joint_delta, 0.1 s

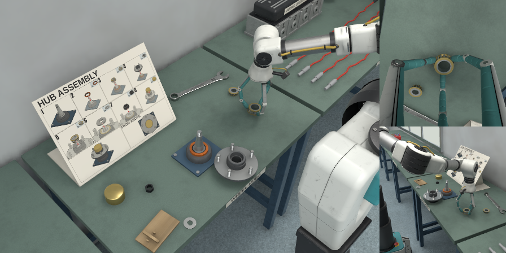R joints 56 64 -79 98 72 -72 -54, 518 -422 28, 0 0 -100, 0 100 0, 43, tips 0 -25 199, 26 14 199, -26 14 199. Torso joints 480. Base. Camera -103 490 1043, 51 -48 -72, -68 -73 0

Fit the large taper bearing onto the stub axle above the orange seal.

R534494496568500454568485t500516495i475487492m527486491 T499 B500500500
